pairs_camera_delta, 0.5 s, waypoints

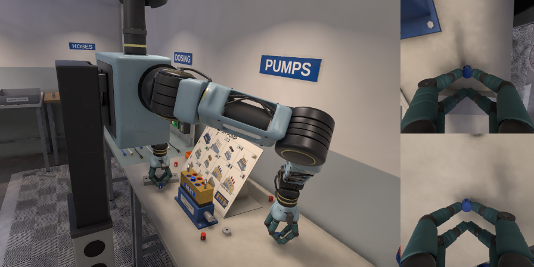R 262 340 809, -5 94 33, 100 5 1, 12, tips 19 -14 130, 19 13 130, -19 5 127, -19 -6 127. L -180 214 1098, -6 95 32, -94 5 -32, 12, tips 19 14 130, 19 -14 130, -19 -6 127, -19 5 127. Base. Camera 1410, 5 -94 -32

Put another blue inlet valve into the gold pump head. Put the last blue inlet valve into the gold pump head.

R: position x=+1 y=-17 z=-5 rotation rx=+0.0 ry=-0.1 rz=+0.0 grip=-12 thumb thumb_x=+0 thumb_y=+11 thumb_z=-4 index index_x=+0 index_y=-17 index_z=-7 middle middle_x=+0 middle_y=-8 middle_z=-4 ring ring_x=+0 ring_y=+9 ring_z=-4 | L: position x=+2 y=-16 z=-6 rotation rx=+0.1 ry=+0.0 rz=+0.0 grip=-12 thumb thumb_x=+0 thumb_y=-10 thumb_z=-4 index index_x=+0 index_y=+16 index_z=-7 middle middle_x=+0 middle_y=+8 middle_z=-4 ring ring_x=+0 ring_y=-8 ring_z=-4 | base forward=+0 left=+0 turn_left=+0.0
